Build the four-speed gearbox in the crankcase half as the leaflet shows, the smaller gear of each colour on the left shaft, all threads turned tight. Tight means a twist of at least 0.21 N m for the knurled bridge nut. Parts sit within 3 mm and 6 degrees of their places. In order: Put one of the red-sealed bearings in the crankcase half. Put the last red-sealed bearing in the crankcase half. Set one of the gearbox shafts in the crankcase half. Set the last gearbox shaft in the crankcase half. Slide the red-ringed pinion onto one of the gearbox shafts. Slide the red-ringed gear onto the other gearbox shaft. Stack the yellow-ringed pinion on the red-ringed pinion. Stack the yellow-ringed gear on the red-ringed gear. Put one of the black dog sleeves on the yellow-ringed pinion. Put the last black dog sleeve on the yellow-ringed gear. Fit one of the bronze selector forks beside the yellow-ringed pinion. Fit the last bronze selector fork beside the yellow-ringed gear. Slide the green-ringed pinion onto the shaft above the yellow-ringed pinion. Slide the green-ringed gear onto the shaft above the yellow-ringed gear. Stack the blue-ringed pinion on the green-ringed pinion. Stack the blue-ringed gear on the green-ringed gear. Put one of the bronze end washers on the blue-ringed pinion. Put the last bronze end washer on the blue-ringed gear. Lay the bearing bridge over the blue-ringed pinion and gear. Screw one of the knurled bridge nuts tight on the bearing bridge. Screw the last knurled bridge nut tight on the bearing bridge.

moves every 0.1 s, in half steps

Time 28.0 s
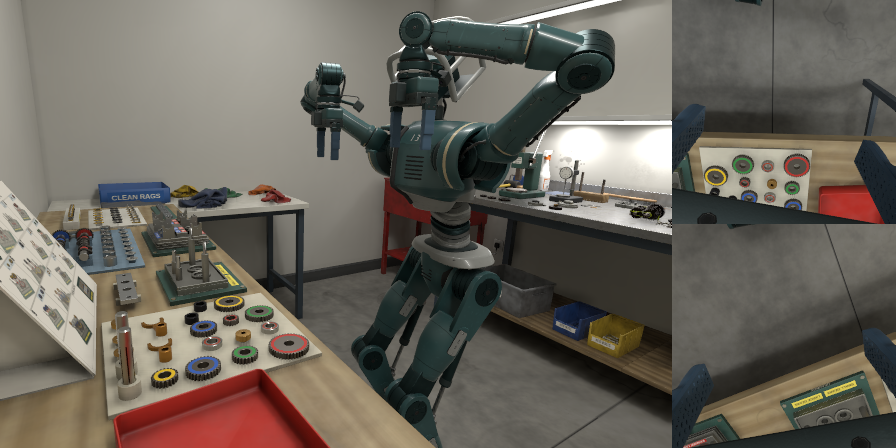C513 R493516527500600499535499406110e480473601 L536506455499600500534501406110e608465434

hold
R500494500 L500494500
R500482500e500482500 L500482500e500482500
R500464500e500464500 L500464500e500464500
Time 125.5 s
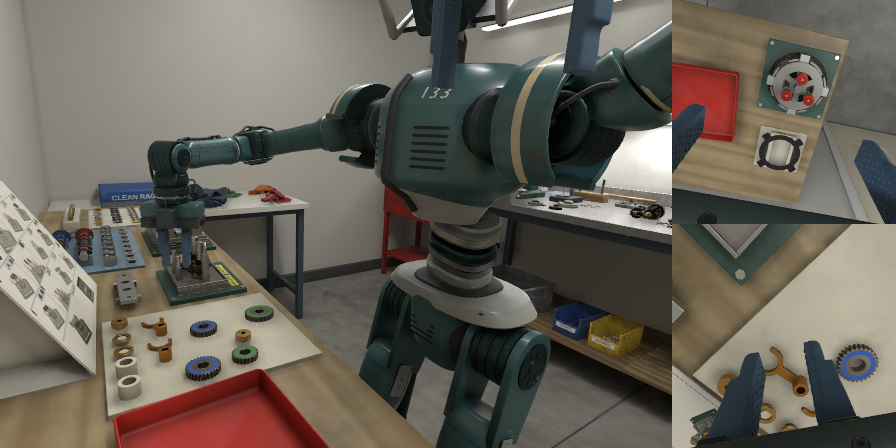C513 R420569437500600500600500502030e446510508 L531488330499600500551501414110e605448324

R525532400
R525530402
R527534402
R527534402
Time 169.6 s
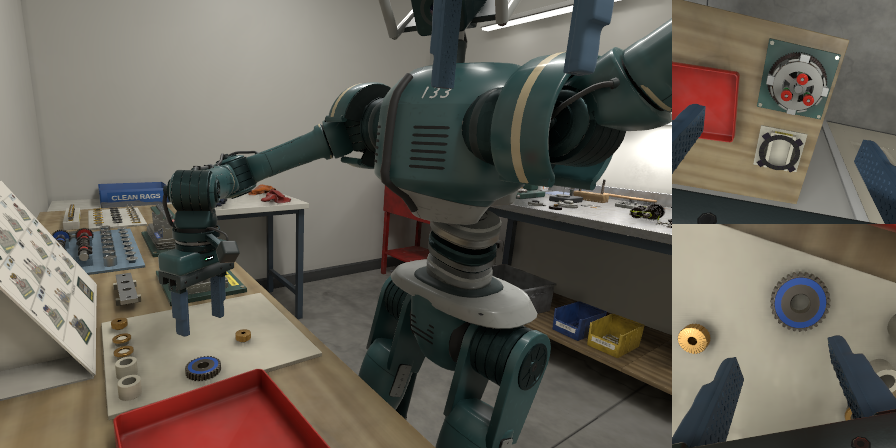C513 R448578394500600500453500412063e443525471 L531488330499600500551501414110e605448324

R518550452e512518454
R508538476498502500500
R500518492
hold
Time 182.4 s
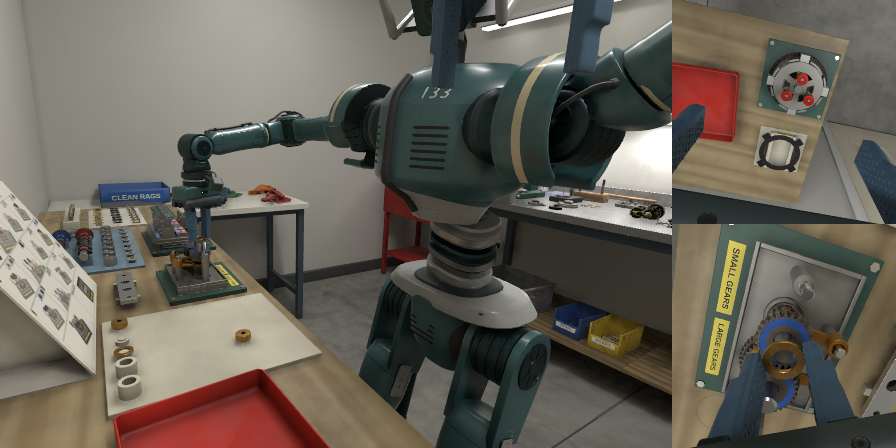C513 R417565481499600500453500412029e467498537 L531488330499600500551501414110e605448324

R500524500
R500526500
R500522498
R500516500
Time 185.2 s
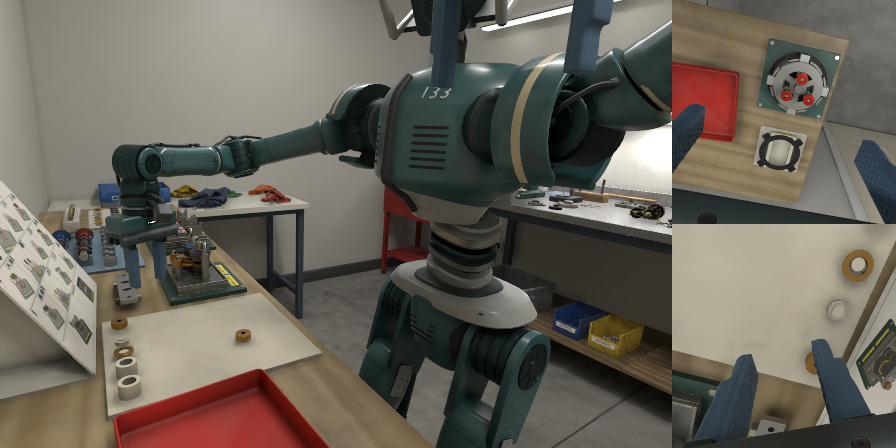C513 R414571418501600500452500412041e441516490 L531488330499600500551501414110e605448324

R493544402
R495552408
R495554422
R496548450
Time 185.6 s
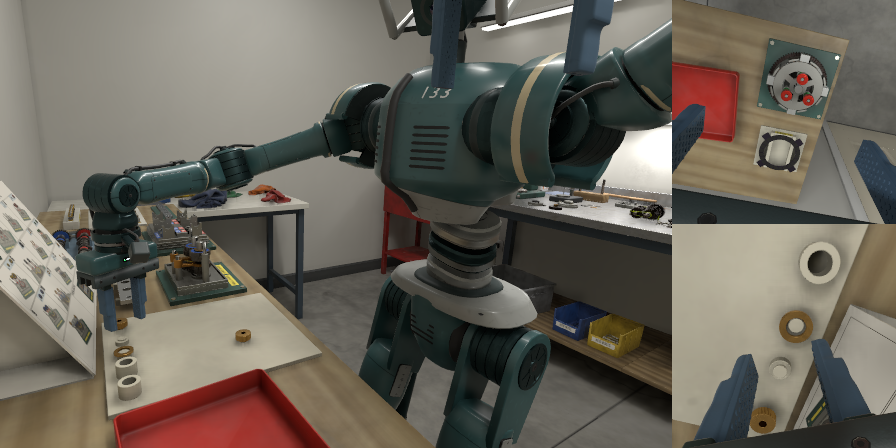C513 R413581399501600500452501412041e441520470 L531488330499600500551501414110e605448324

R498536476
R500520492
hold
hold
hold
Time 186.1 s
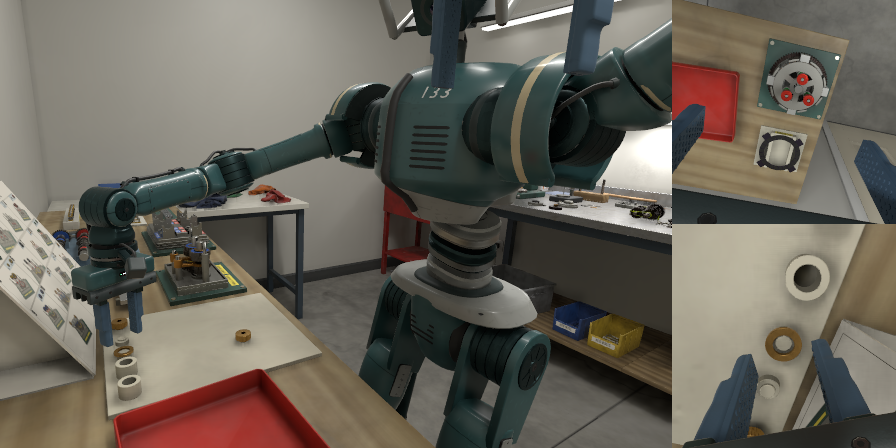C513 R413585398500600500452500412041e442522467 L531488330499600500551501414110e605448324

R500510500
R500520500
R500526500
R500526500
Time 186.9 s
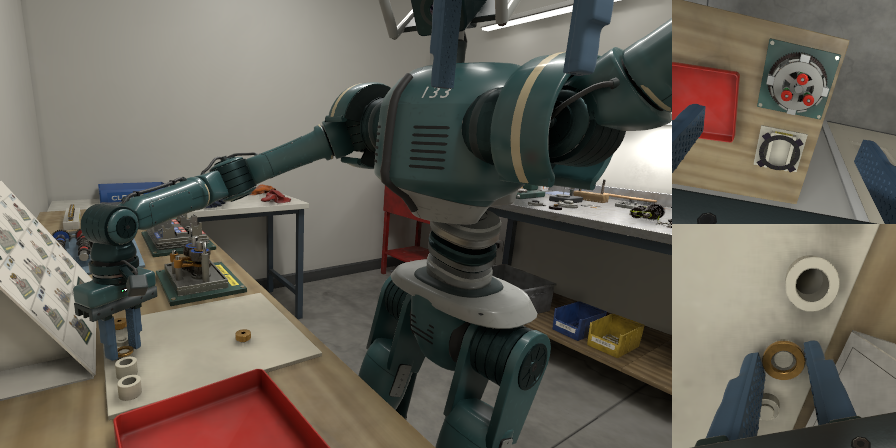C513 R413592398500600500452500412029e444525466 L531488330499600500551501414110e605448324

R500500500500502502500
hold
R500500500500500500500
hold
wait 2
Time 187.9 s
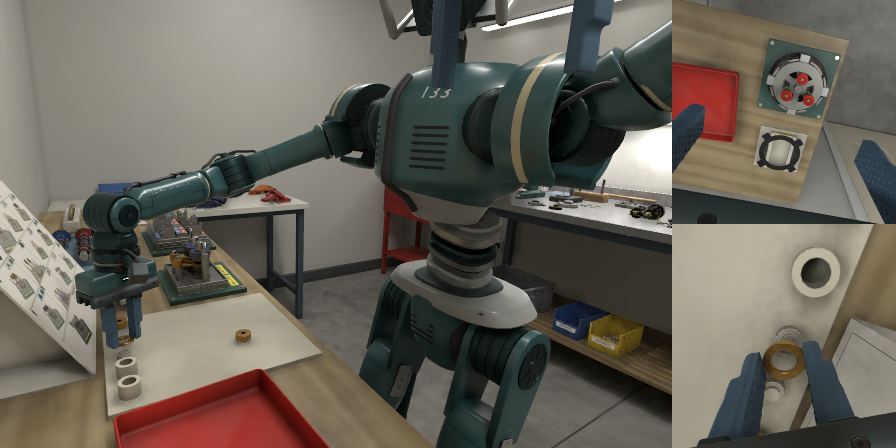C513 R413586401499600500452500412029e442523470 L531488330499600500551501414110e605448324

R499450588
R499454602
R497460608
R497464610
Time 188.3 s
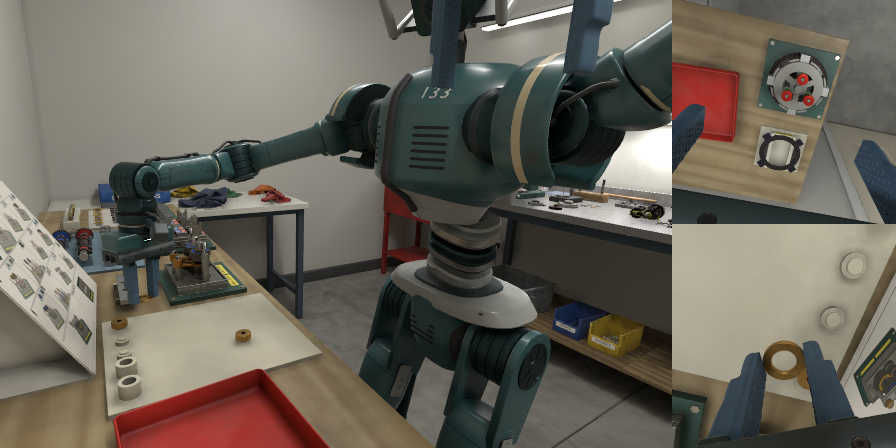C513 R413576421499600499452499412029e442518491 L531488330499600500551501414110e605448324

R497468610
R499470610
R497472610
R497472612
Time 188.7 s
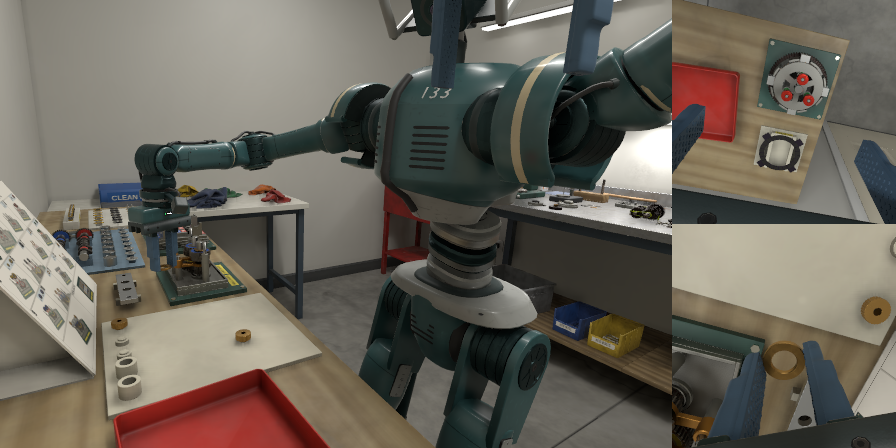C513 R412569445499600500452499412029e448512511 L531488330499600500551501414110e605448324

R497474612
R497476612
R497478610
R497482610
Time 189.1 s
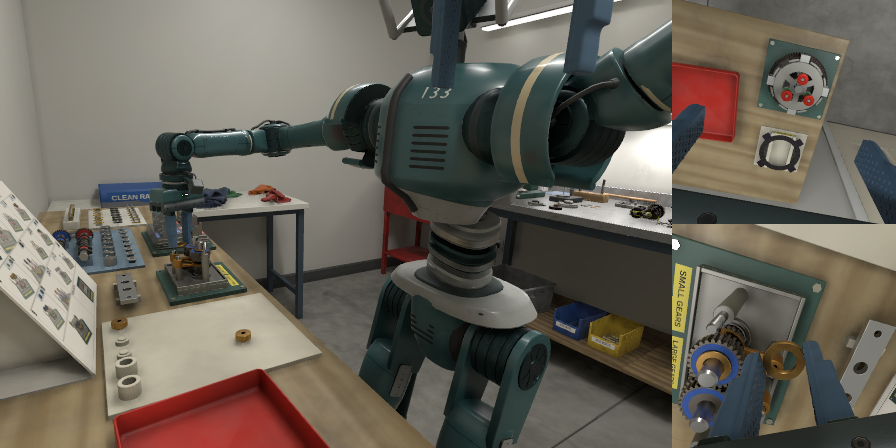C513 R411564469499600500452499412029e459504528 L531488330499600500551501414110e605448324

R497484608
R497490600
R497498572
R498506544
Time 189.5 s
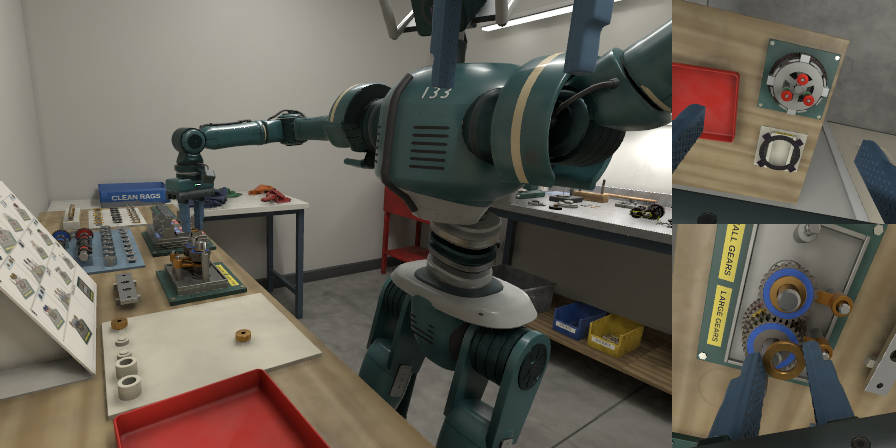C513 R411561489499600500452499412029e469497537 L531488330499600500551501414110e605448324

R498506520
R500502506
hold
hold
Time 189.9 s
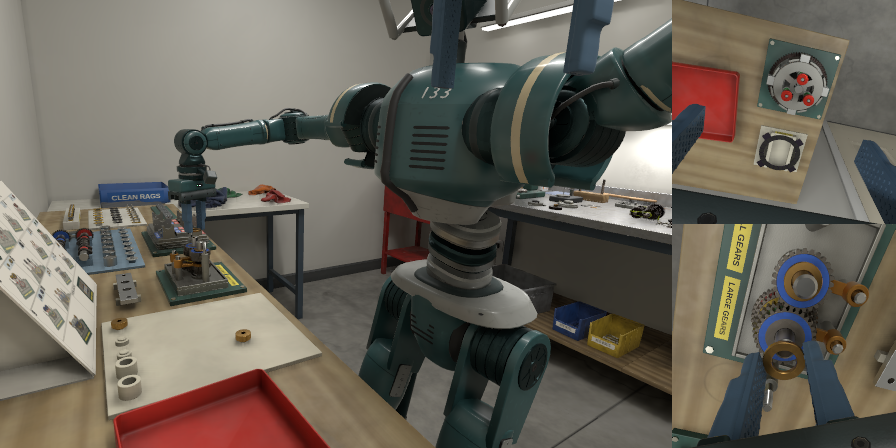C513 R411562492499600500452500412029e470496538 L531488330499600500551501414110e605448324

R500508498
R500518498
R500522498
R500522500
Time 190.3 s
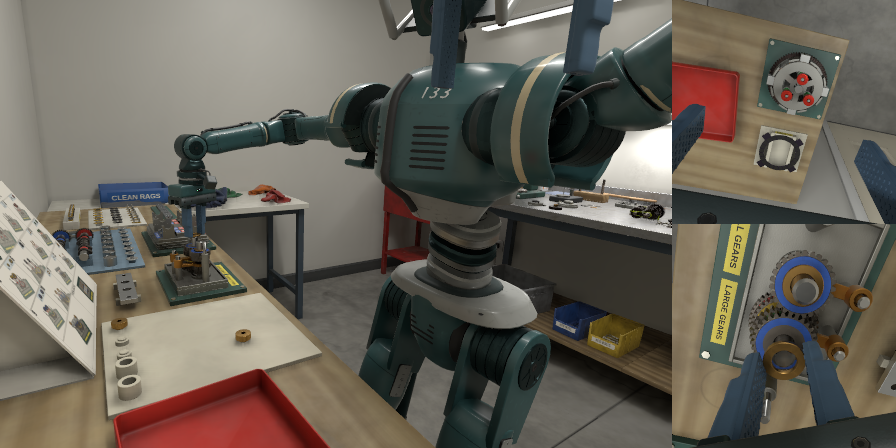C513 R411566492499600500452500412029e469497538 L531488330499600500551501414110e605448324

R500524500
R500526500
R500522500
R500516500
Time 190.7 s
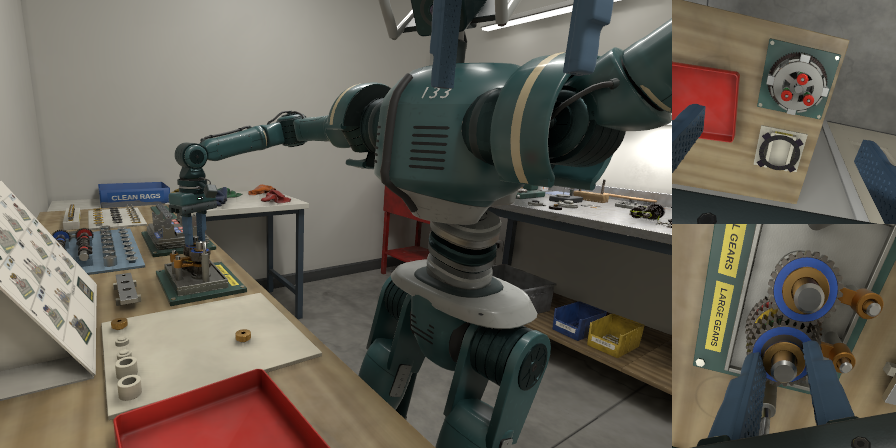C513 R411571492499600500452500412029e468498537 L531488330499600500551501414110e605448324

R500508500
hold
hold
R500500500500500500510
R500500500500500500507
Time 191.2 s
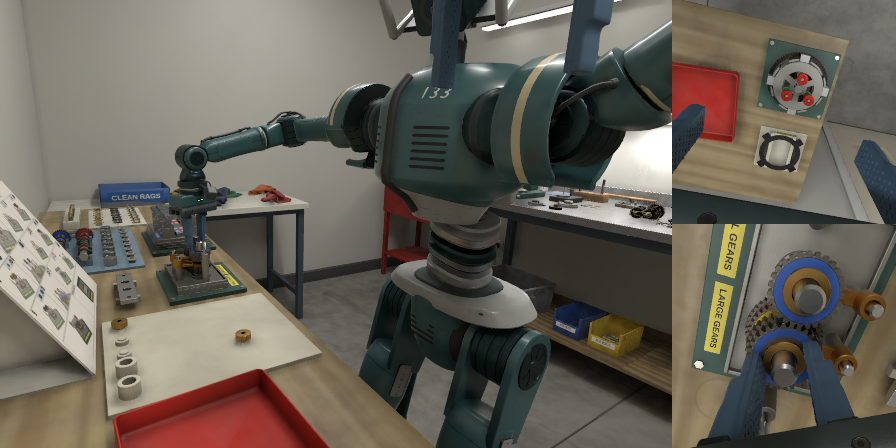C513 R411571492499600500452500412031e468498537 L531488330499600500551501414110e605448324

hold
hold
hold
hold
R500486500500502500509
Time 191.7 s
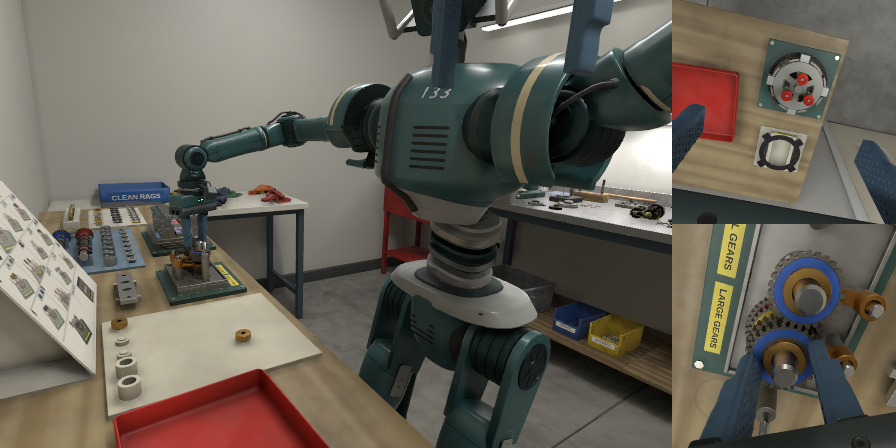C513 R411571492499600500452500412036e468498537 L531488330499600500551501414110e605448324

R498470498500504500500
R490456492500508500500
R480454482500514500500
R462470468500518500500
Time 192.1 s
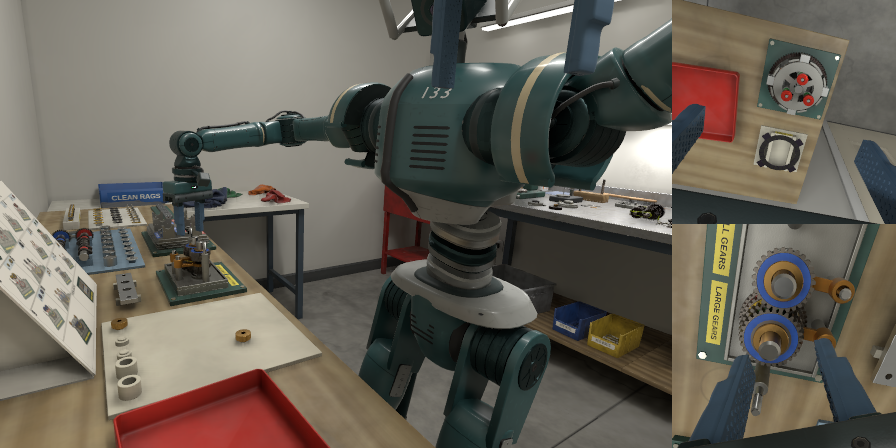C513 R408562489499600500445500416045e467498536 L531488330499600500551501414110e605448324

R448496454500522500500e448526454
R436522445500528500500e442534440
R427540439500532500500
R429556439500532500500
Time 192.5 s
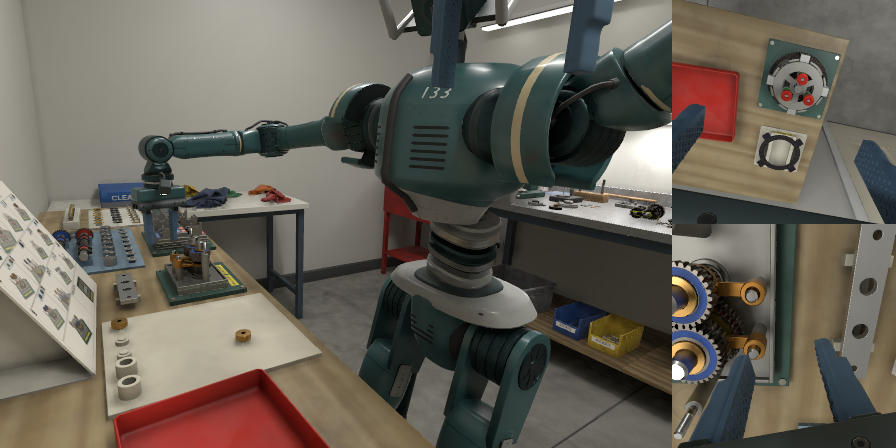C513 R394568477500600500429500430045e456505524 L531488330499600500551501414110e605448324

R430562441500532502500
R436564447500530502500
R444562454500524500500
R462548468500516500500
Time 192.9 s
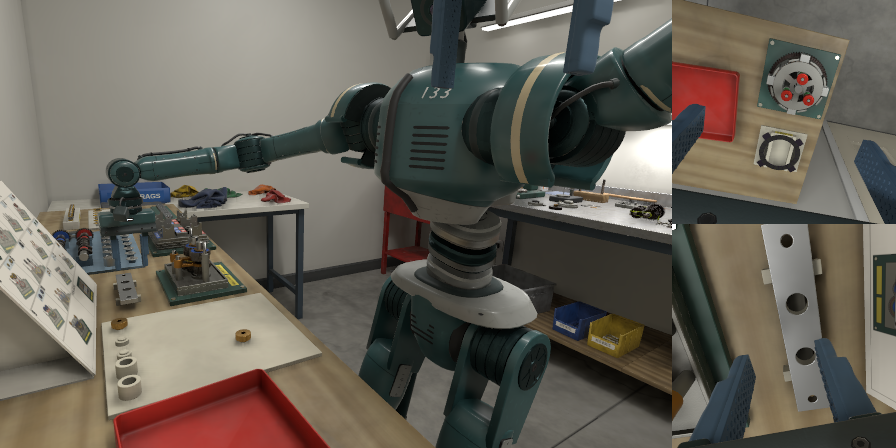C513 R381581466501600500417501445045e446514506 L531488330499600500551501414110e605448324

R478534482500510502500
R490518492
R496506498500502502500
hold
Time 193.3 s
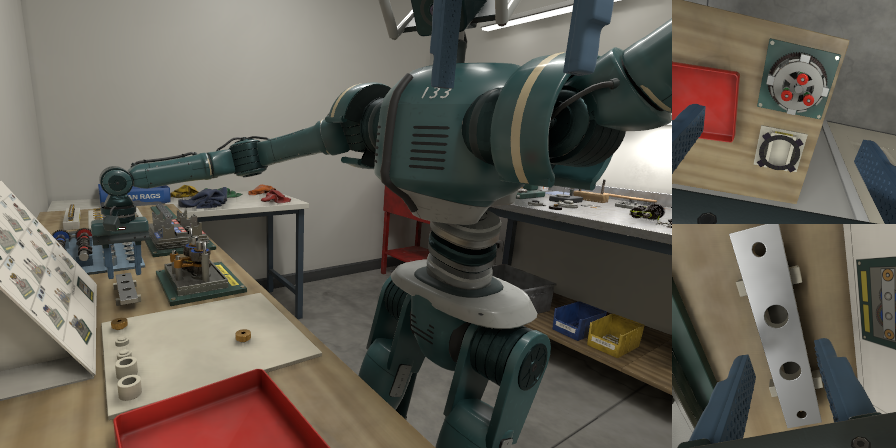C513 R379584465500600500415500448045e444516501 L531488330499600500551501414110e605448324

hold
R500512500
R500524500
R500534500
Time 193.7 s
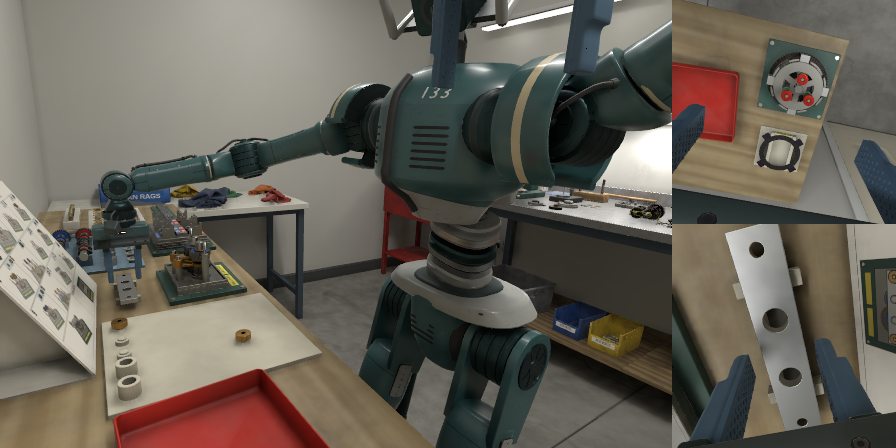C513 R379587465500600500415500448045e444517500 L531488330499600500551501414110e605448324

R500536500
R500528500
R500518500500500500460
R500508500500502500460
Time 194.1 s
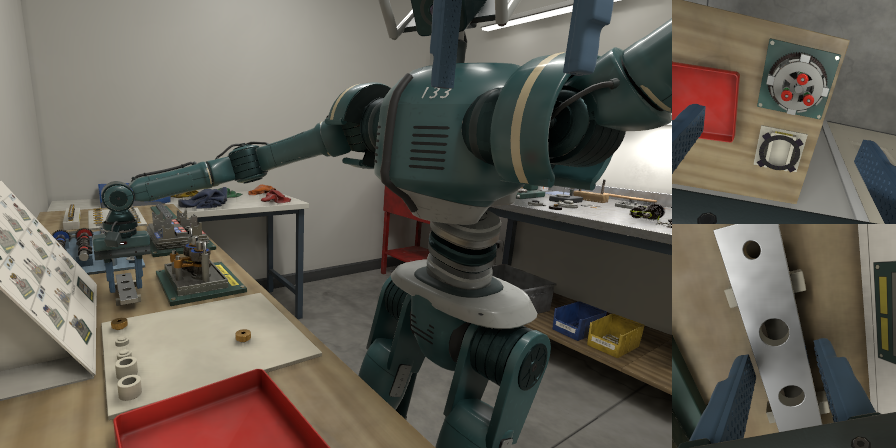C513 R380593465500600500415500448040e445520498 L531488330499600500551501414110e605448324

R500502498500502500460
R500498500500500500465
hold
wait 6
R498498500
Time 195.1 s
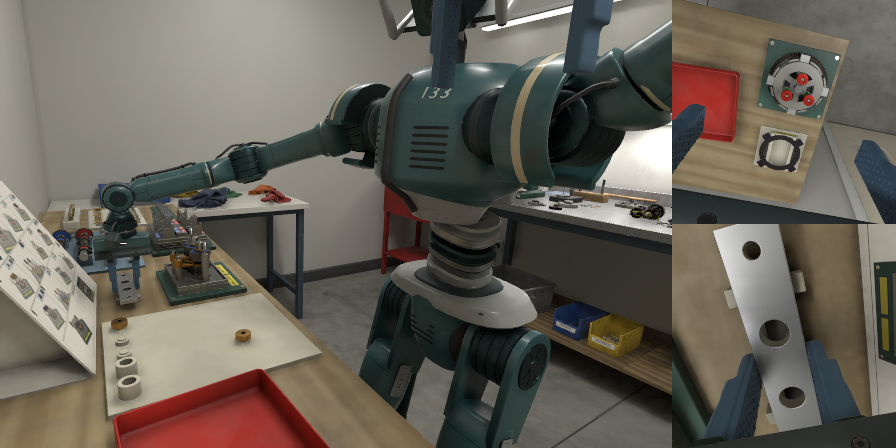C513 R380593465500600500414500448033e445520498 L531488330499600500551501414110e605448324

hold
hold
hold
R502486500
R506470502
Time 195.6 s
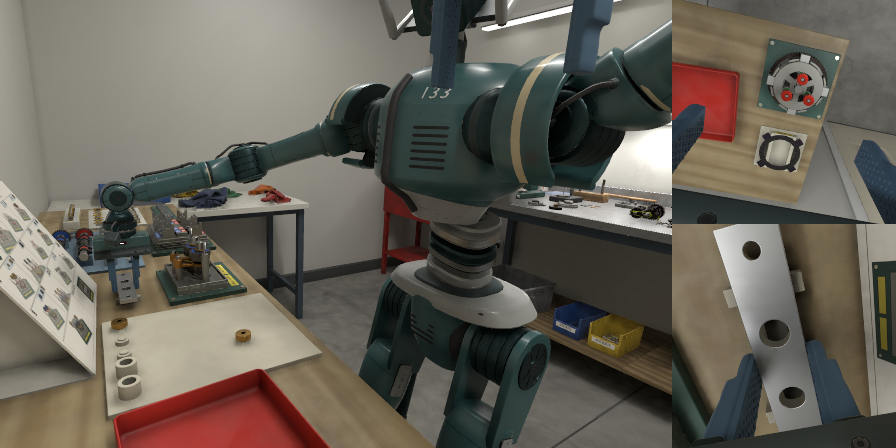C513 R379592465500600500414500448033e445519498 L531488330499600500551501414110e605448324

R518448512e506470542
R534432522
R550426534
R562426537
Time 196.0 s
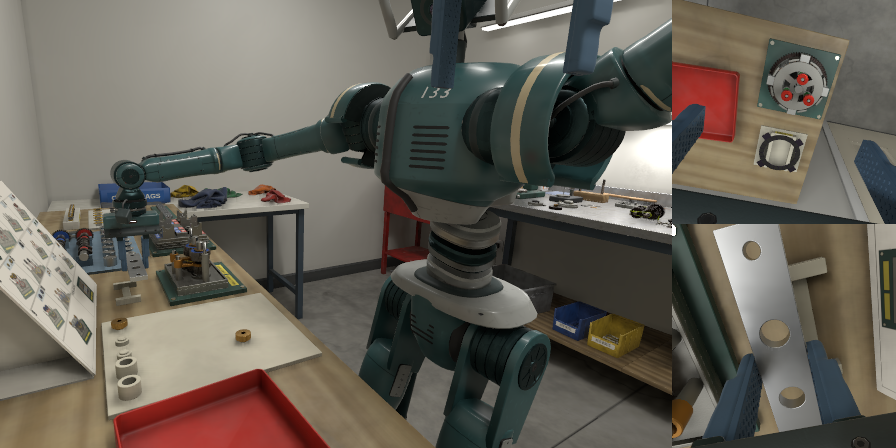C513 R386578469499600500414499448033e448513511 L531488330499600500551501414110e605448324

R570432543
R574438545
R576442547
R576448547
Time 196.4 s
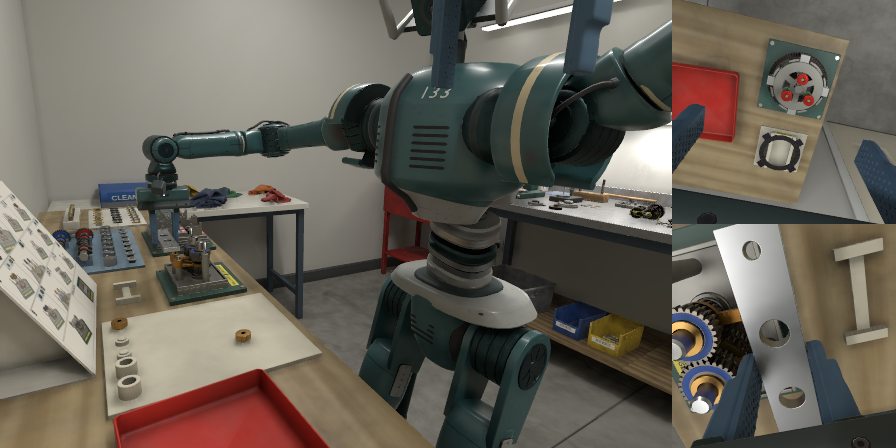C513 R400565478499600500415499448033e458504527 L531488330499600500551501414110e605448324

R570462543
R560478537
R540494526
R522506514
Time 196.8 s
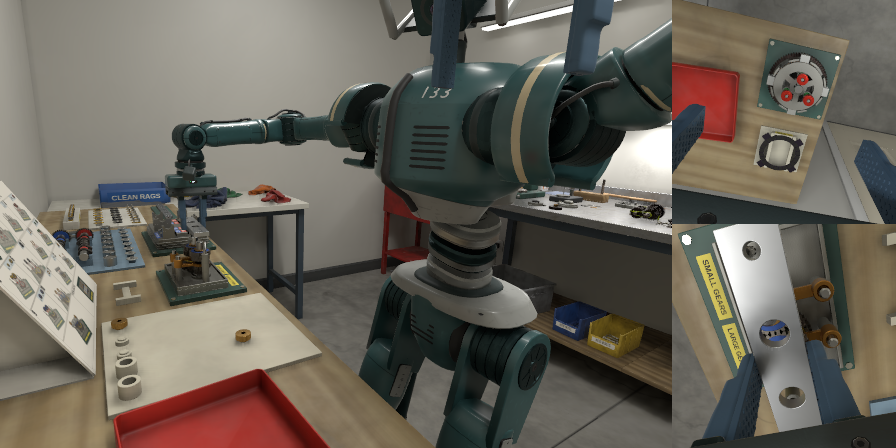C513 R413559486499600500415499448033e468497537 L531488330499600500551501414110e605448324

R508508506
hold
R500500500
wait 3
R500500500
hold
hold
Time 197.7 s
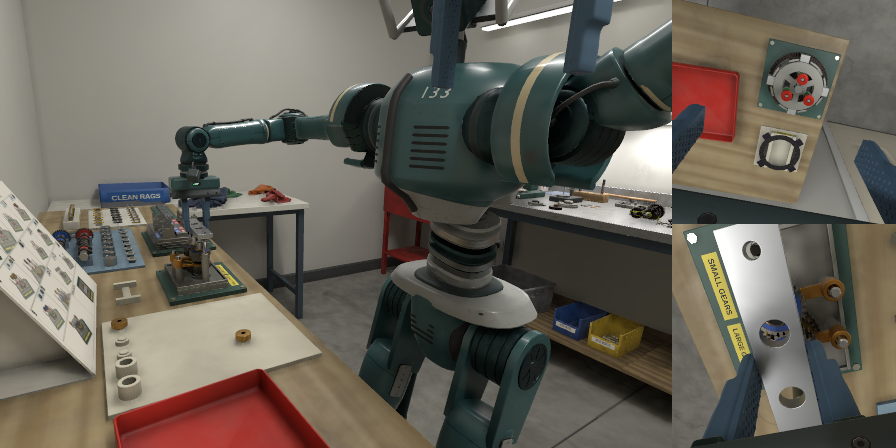C513 R414560486499600500415499448033e469496538 L531488330499600500551501414110e605448324

R500502500
R500506500
R500510500
R500510500
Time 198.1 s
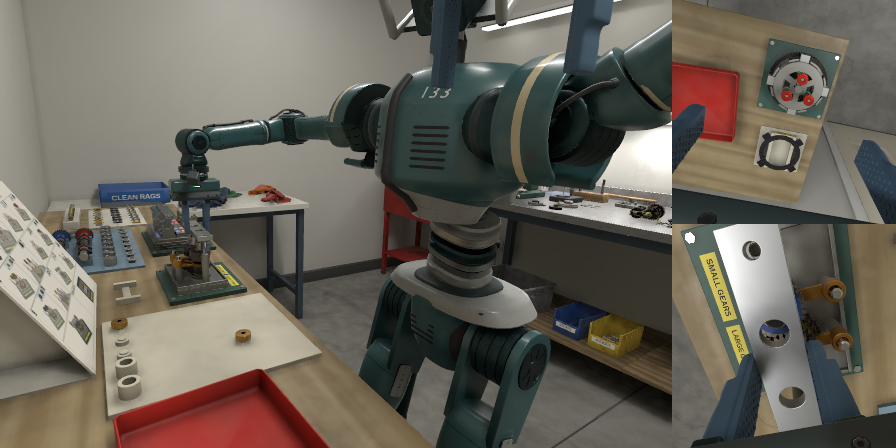C513 R414562486499600500415499448033e469497538 L531488330499600500551501414110e605448324

R500510500
R500508500
R500508500
R500510498
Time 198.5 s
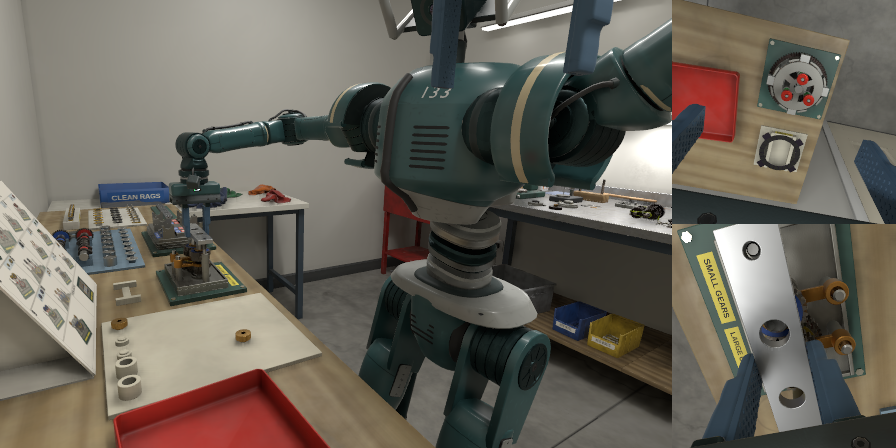C513 R414564487499600500415499448033e469497537 L531488330499600500551501414110e605448324

R500510498
R500510500
R500510500
R500510500
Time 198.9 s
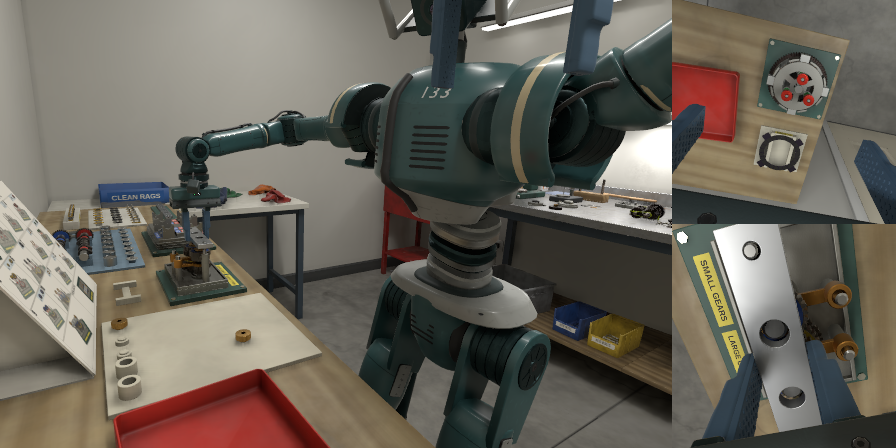C513 R414567486499600500415499448033e468497537 L531488330499600500551501414110e605448324

R500510500
R500510500
R500510500
R500508502
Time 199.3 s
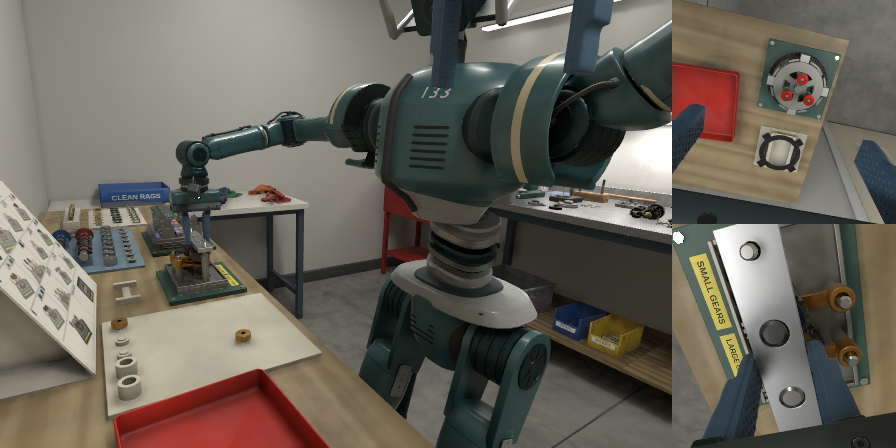C513 R414569486499600500415499448033e468498537 L531488330499600500551501414110e605448324

R500508502
R500508500
R500506500
R500502500
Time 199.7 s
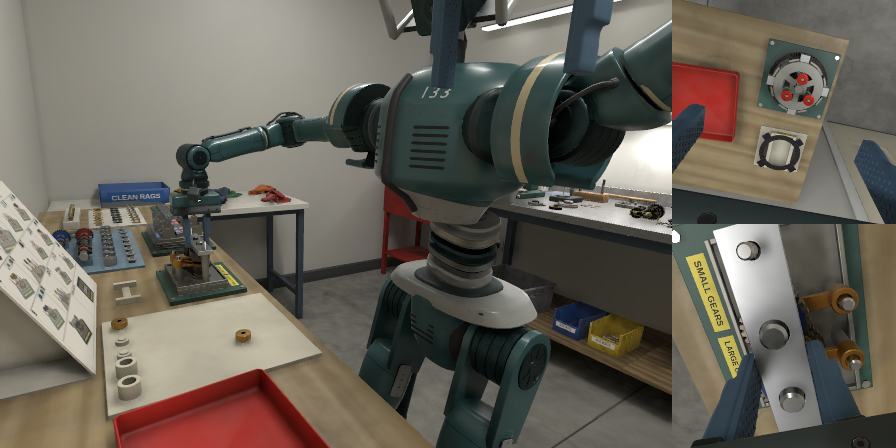C513 R414571486499600500415499448033e468498537 L531488330499600500551501414110e605448324

hold
hold
R500500500500500500510
R500500500500500500507
hold
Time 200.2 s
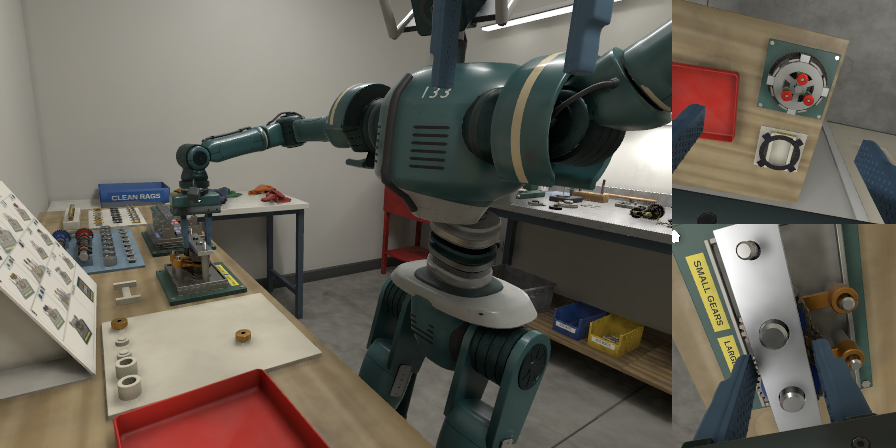C513 R414571486499600500415499448040e468498537 L531488330499600500551501414110e605448324

hold
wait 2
R500488500
R500474498500498500500
R498460490500490500500
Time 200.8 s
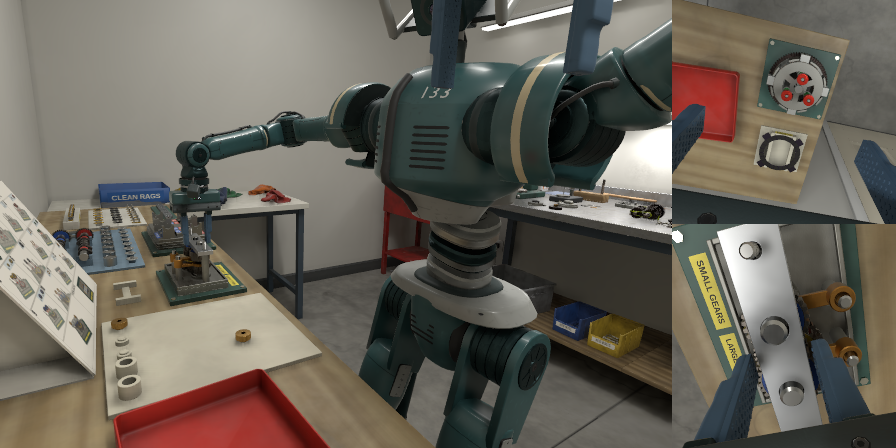C513 R414568486499600500415499448040e468498537 L531488330499600500551501414110e605448324

R496458478502484500500
R490470456500476500500
R485488436500470500500
R481502426500466500500
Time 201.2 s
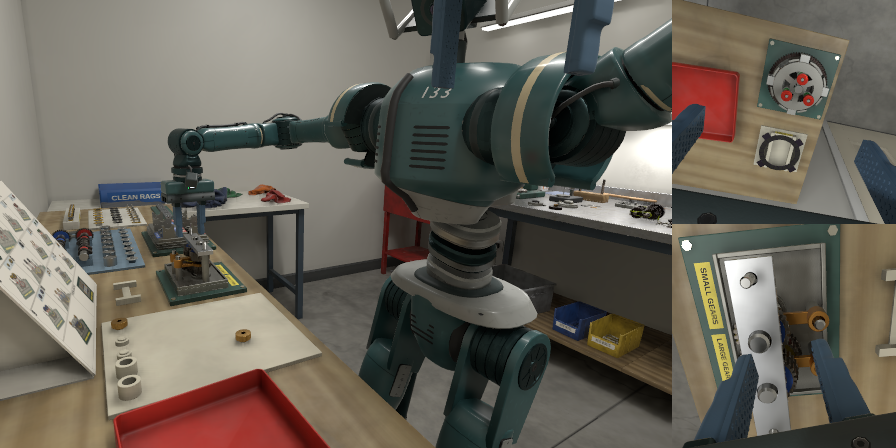C513 R412562478499600500425499434040e463501533 L531488330499600500551501414110e605448324

R481512426500464500500e454528450
R481520428500464500500e458522450
R483522430500464500500
R483524432500464500500
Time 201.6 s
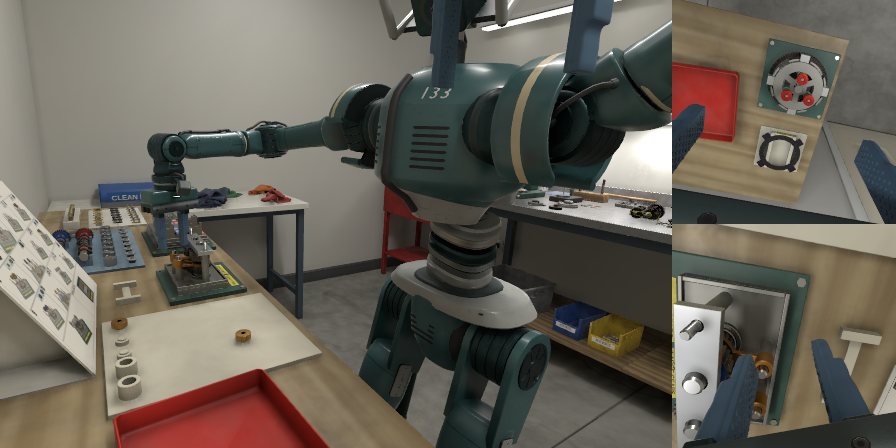C513 R408565462500600500445500417040e454507522 L531488330499600500551501414110e605448324

R483526434500464500500
R483528436500464500500
R483528434500464502500
R483528434500464502500
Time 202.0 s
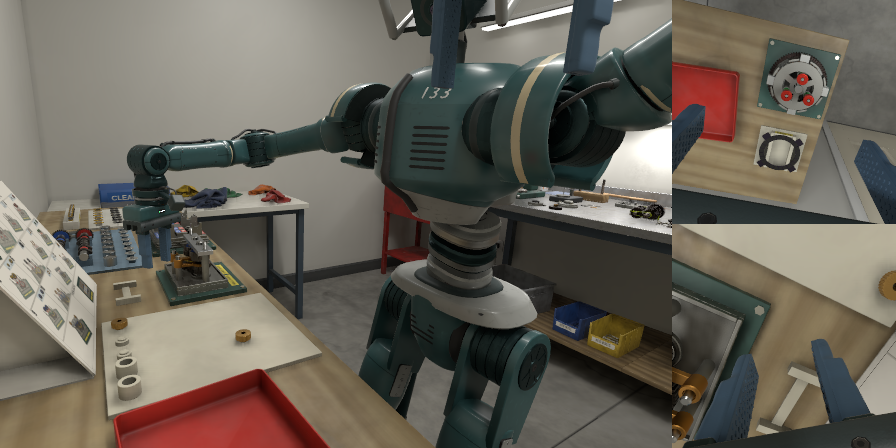C513 R404571448500600500469500405040e447512510 L531488330499600500551501414110e605448324

R483530434500464500500
R483532432500464500500
R483534430498464500500
R483534430498466500500
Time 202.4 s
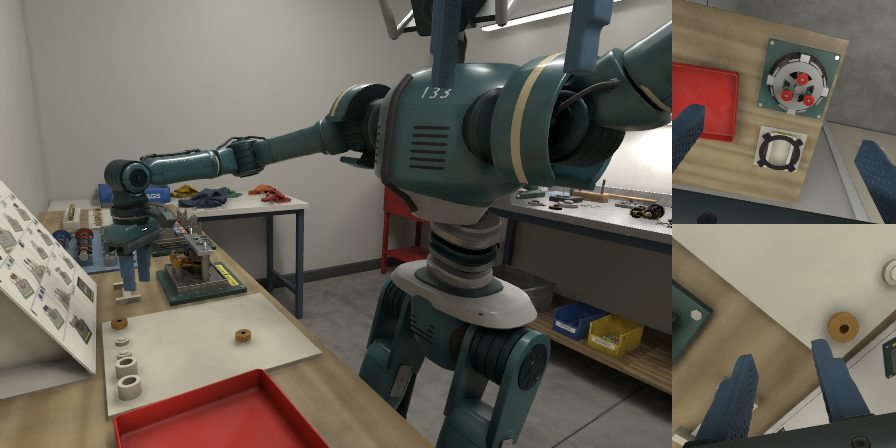C513 R401578433500600500495500400040e443517496 L531488330499600500551501414110e605448324

R483534434500470502500
R488526448500478502500
R492516468500486500500
R496506486
